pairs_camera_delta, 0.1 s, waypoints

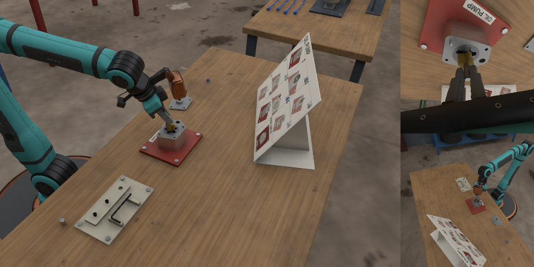R -101 -46 1114, 46 57 69, -28 -64 71, 11. Camera 815, 1 -75 -66

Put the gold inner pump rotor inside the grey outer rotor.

position x=+0 y=+6 z=+4 grip=-11
